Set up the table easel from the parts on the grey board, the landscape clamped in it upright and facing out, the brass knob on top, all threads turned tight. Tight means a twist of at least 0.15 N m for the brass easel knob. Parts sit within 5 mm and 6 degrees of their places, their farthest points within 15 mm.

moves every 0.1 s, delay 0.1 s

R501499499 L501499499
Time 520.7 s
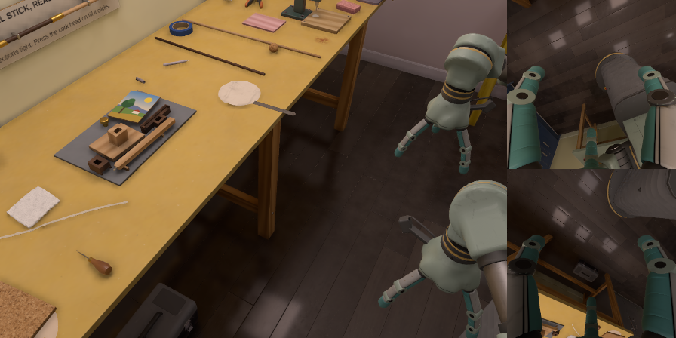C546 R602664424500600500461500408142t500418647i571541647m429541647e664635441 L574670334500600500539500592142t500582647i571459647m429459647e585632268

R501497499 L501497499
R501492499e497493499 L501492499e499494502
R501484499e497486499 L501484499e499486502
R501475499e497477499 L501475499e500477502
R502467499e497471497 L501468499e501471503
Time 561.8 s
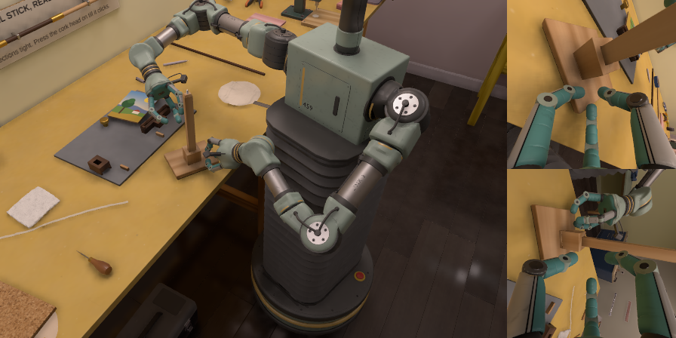C546 R434698498548548426490419442047t500468646i528516646m473515646e454659592 L463724481438557554457418538024t500520647i518490646m483490647e539708393

R488504510490468542500 Li500497501
R488503510490466541500 Lm499495501
R488503510490465540500
R487502510490463539500
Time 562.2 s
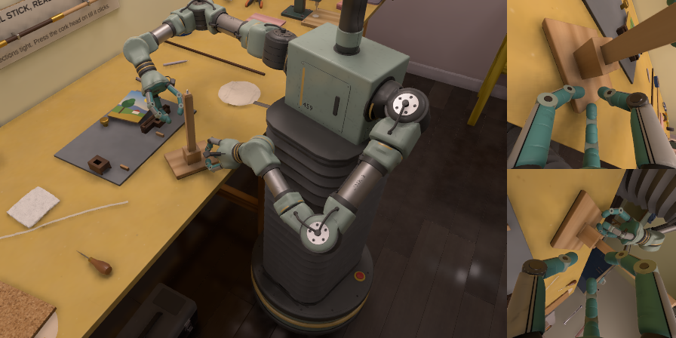C546 R430700501546561435545421457048t500468647i528516646m473516646e452658589 L463724481438557554457418538023t500520647i518490647m483490647e539708393

R487502510491461537500 Lm499495500
R488501510492460536500
R488501509492459534500
R488500510493457532500
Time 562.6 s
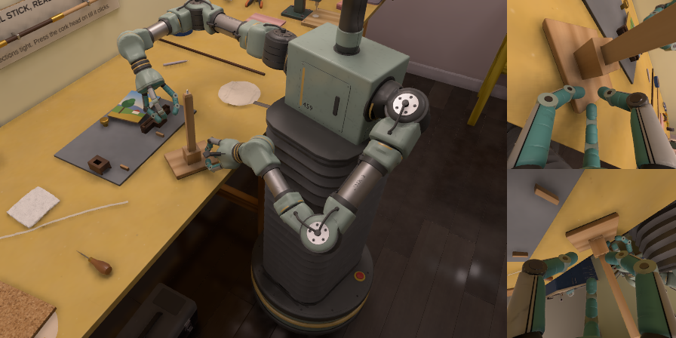C546 R425702505542573447583445491048t500468647i528516646m473516646e449657587 L463724481438557554457418538024t500520647i517490647m483490647e539708393

R488500510493456531500
R488499510494454529500
R488499510494454527500e490492488 Le499500501
R487498510495452525500
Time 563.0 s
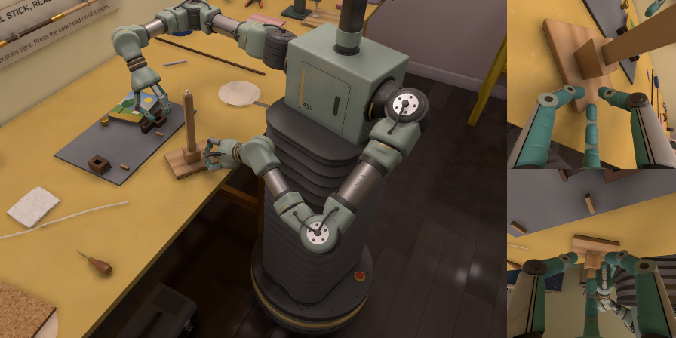C546 R421703508538583459590476535048t500468647i528516646m473516646e447655584 L463724481438557554457418538024t500520647i517490647m483490646e539708393

R487498510496451524500
R487497511497449523500
R487497510497449521500
R487496511498449518500
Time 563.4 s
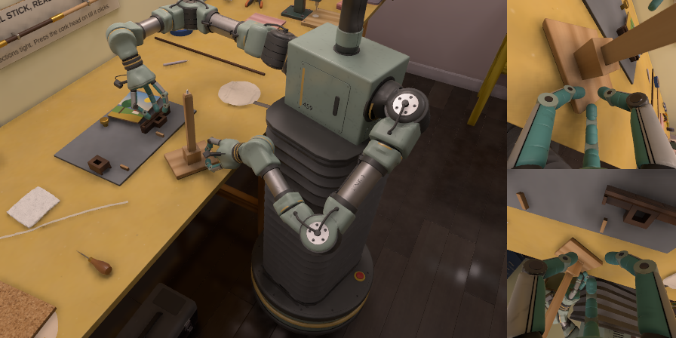C546 R417703511532591473564500577048t500468647i528516646m473516646e444653580 L463724481438557554457418538024t500520647i517490647m483490646e539708393

R486496511499448516500
R486496511500448514500
R486496511501447513500 Li501496501
R485497512501447511500 Lm500495501
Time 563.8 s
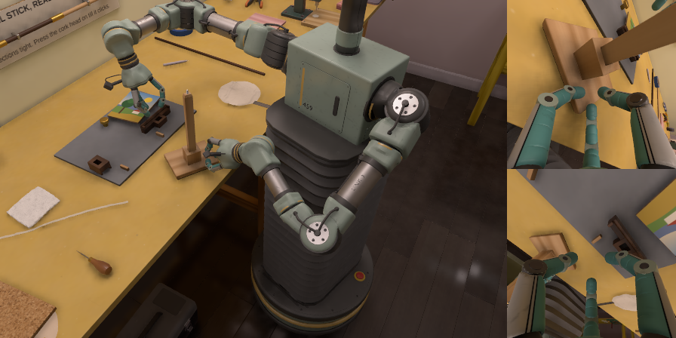C546 R412702515526596487514509599048t500468647i528516646m473516646e442651577 L463724481438557554457418538024t500520647i517490647m483490646e539708393

R485499513502446509500e493488487
R484504513503446507500
R486509512505447505500
R489515509505449503500
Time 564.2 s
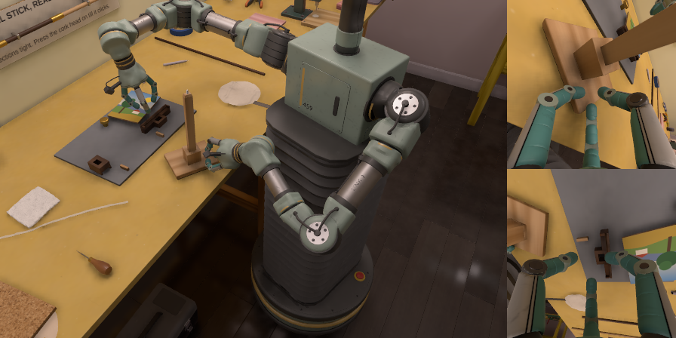C546 R406703520519598502458506590048t500468647i528516646m473516646e440648573 L463724481438557554457418538024t500520647i517490647m483490646e539708393

R494520505506454501500 Lm500495502
R498523502505464500500
R501523501504475500500
R501517500502485500500 Lm499495501
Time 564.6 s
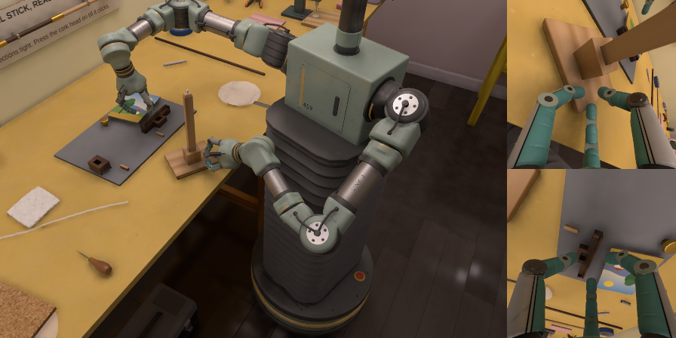C546 R403708522512598515419501559048t500468647i528516646m473516646e438646570 L463724481438557554457418538024t500520647i517490647m483490647e539708393

hold
hold
hold
hold
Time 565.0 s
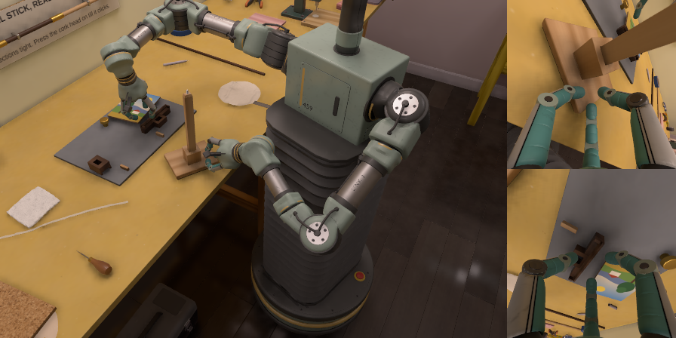C546 R403713522510598519412500548048t500468647i528516646m473516646e437647569 L463724481438557554457418538024t500520647i517490647m483490647e539708393

R501514500
R501528500
R501534501
R501530501
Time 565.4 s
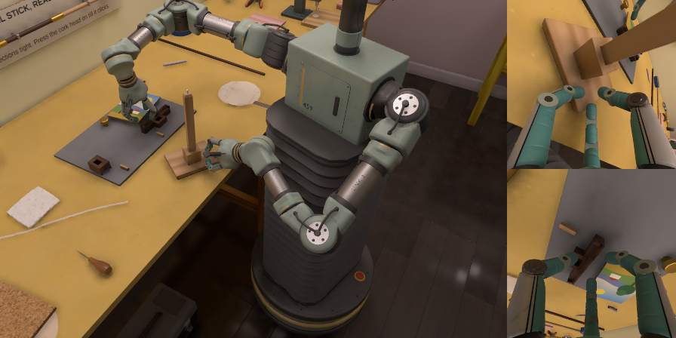C546 R403716522510598518412500548048t500468647i528516646m473516646e437648569 L463724481438557554457418538024t500520647i517490647m483490647e539708393

R501520500 Lm498495500
R501513500
hold
hold
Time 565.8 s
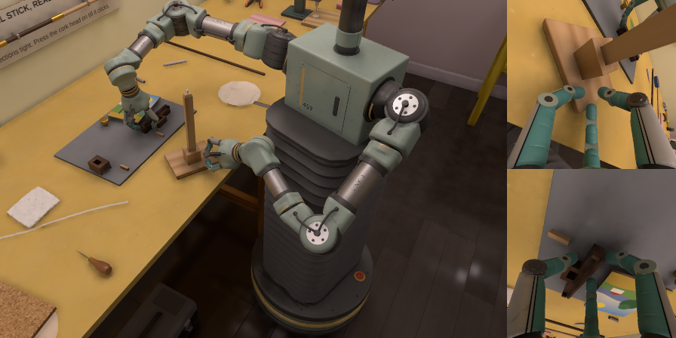C546 R403725522510598519412500548048t500468647i528516646m473516646e436651568 L463724481438557554457418538024t500520647i517490647m483490646e539708393

R502500500
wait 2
Lm499495502
Rt500510500i491495500m509495500
Rt500513502i490495500
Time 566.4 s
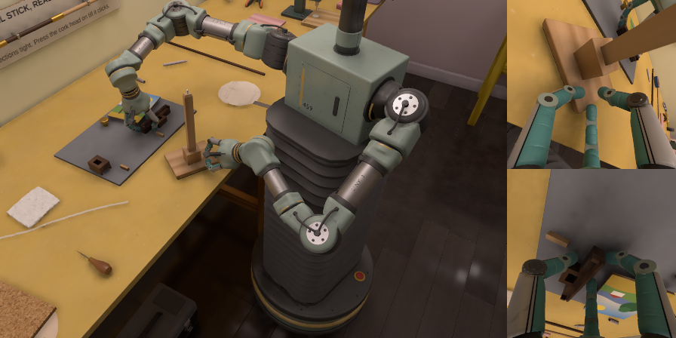C546 R403726522510598518412500548048t500468647i528516646m473516646e436651568 L463724481438557554457418538024t500520647i517490647m482490646e539708393

Rt500513502
Rt500515499i496498500 Li501497501
Rt500518497m503498500
Rt500520495i497497500m505495500 Lm499496502
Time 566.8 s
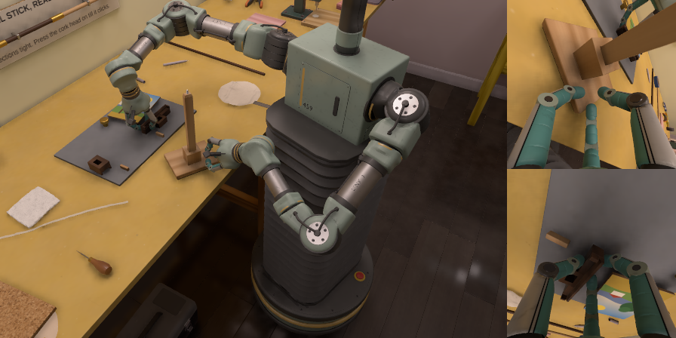C546 R403726522510598518412500548028t500480649i519512647m480513647e436651568 L463724481438557554457418538024t500520647i517490647m483490647e539708393

Rt500522492i496493498m506492498
Rt500527487i496488497m507487497
Rt500529482i495482495m508482494
Rt500527483i494479493m509478492 Lm498495501
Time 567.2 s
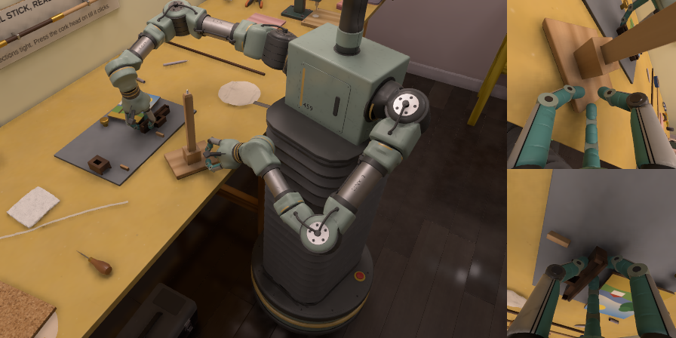C546 R403725522510598518412500548027t500486650i519516648m481516648e436651568 L463724481438557554457418538023t500520647i518490647m483490647e539708393

hold
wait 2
R501492500 Li501497500
R501484500
R501471500
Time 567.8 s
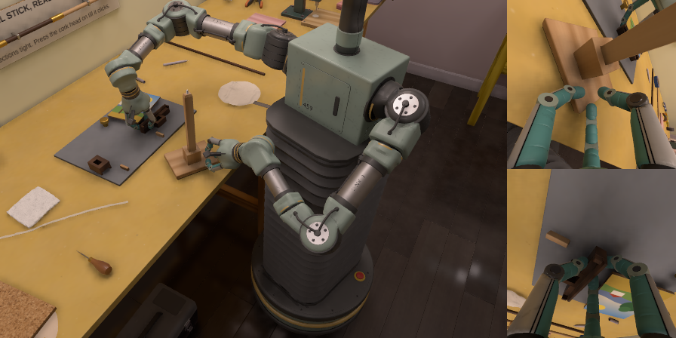C546 R403725522510598519412500548026t500486649i519515647m481515648e436651568 L463724481438557554457418538024t500520647i517490647m483490647e539708393

R502463500 Lm498495501
R502467500
Li501497501
hold
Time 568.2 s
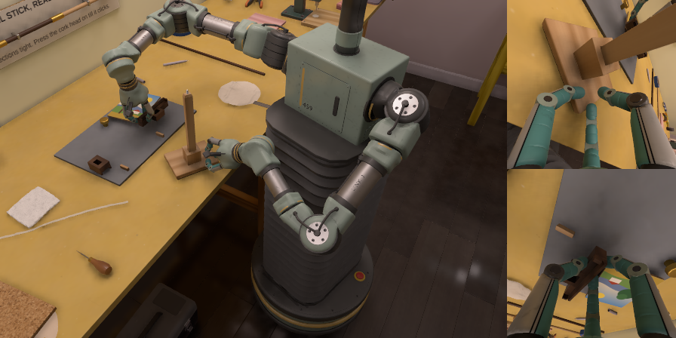C546 R403716522510598518412500548026t500486649i519515647m481515648e437649569 L463724481438557554457418538024t500520647i517490646m483490647e539708393

hold
hold
hold
R504489497500502500500
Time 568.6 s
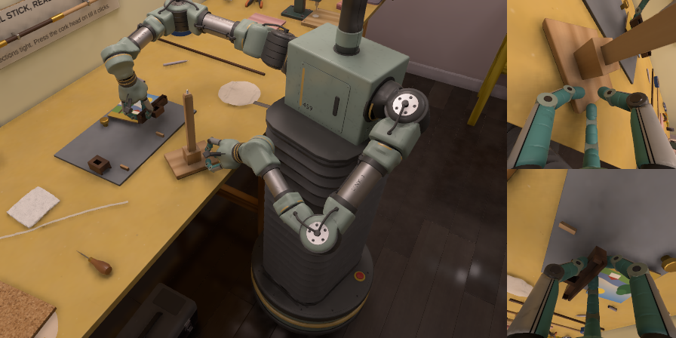C546 R403714522510598518412500548026t500486649i519515647m481515648e437648569 L463724481438557554457418538024t500520647i517490646m483490647e539708393

R507478493500503500500 Li501497502
R512466485501506501500
R518457476502510502500 Lm497495501
R523450469503515502500
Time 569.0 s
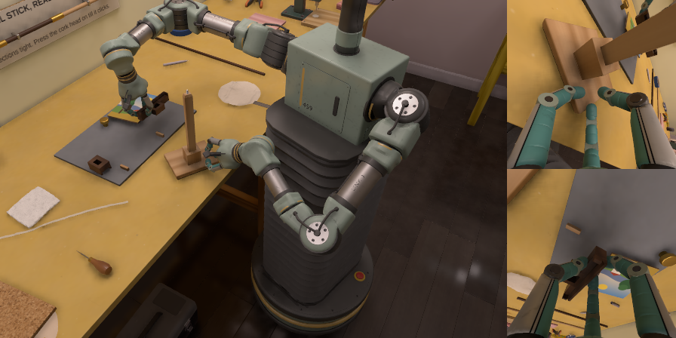C546 R405708520510598518414500551026t500486649i519515647m481515648e437647569 L463724481438557554457418538023t500520647i517490647m483490647e539708393

R528446464504518503500e493472476
R530444462504521503500e493469472
R531443461504523503500e494467469
R531444460504523503500
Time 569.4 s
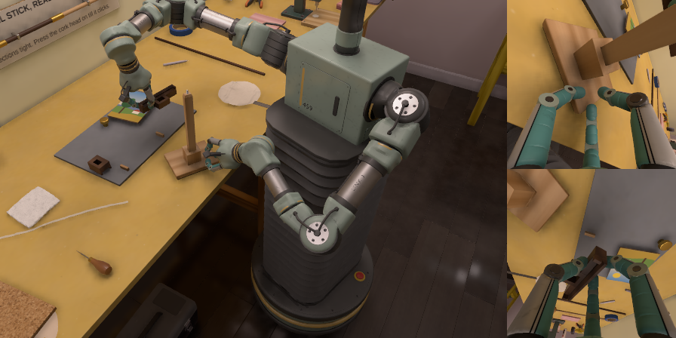C546 R412692509511597520425495566026t500486649i519515647m481515648e435639563 L463724481438557554457418538024t500520647i517490647m482490646e539708393

R531444460504523503500 Lm498496502
R531444460504521503500 Li502496501
R531443460504519503500
R531443460503514503500 Lm498495502
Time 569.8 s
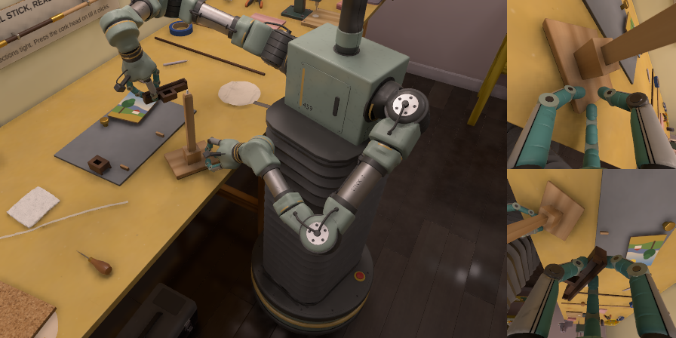C546 R422675497512597521444489582026t500486649i519515647m481515648e434629553 L463724481438557554457418538023t500520647i517490647m482490647e539708393

R531444460502509502500
R531444460e512457459 Li502496500
R532444460e516455459 Lm498495501
R532444460e522452458
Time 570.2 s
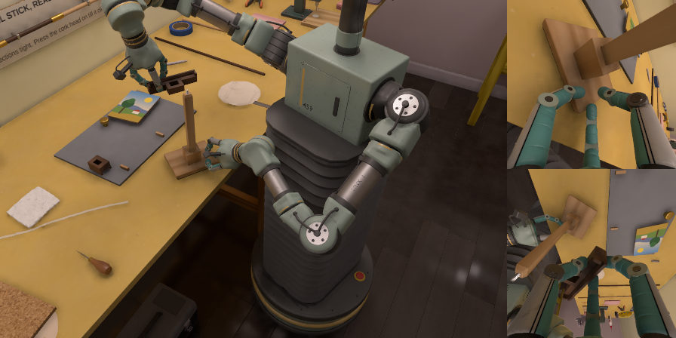C546 R431658484512597522452486587026t500486649i519515647m481515648e436617541 L463724481438557554457418538024t500520647i517490647m483490647e539708393

R532447460e524455457
R530459463
R526474468
R517494479
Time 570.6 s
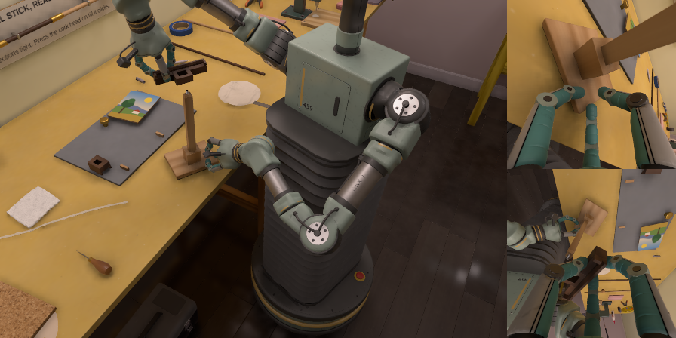C546 R440643472512597522453486587026t500486649i519515647m481515648e443603528 L463724481438557554457418538024t500520647i518490646m483490646e539708394

R509509490
R504513497
Li502496502
hold
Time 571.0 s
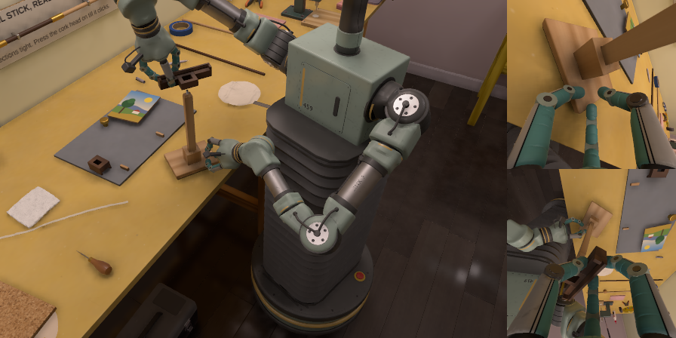C546 R443645468512597522453486587026t500486649i519515647m481515648e443603524 L463724481438557554457418538024t500520647i518490646m483490646e538708394

hold
Lm499495502
hold
R501499500
Li501497501
hold
R501500500
Lm498495501
